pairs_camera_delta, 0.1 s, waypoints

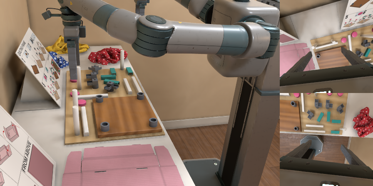R -3 -338 1445, -3 89 45, -13 -45 89, 128. L -240 -90 1046, -4 89 45, -13 -45 89, 128. Base. Camera 640, 4 -89 -45

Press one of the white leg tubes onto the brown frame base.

R: position x=+1 y=+0 z=-1 rotation rx=+0.1 ry=-0.1 rz=+0.2 | L: position x=+1 y=-1 z=-1 rotation rx=+0.1 ry=-0.1 rz=+0.2 | base forward=+15 left=-26 turn_left=+4.2
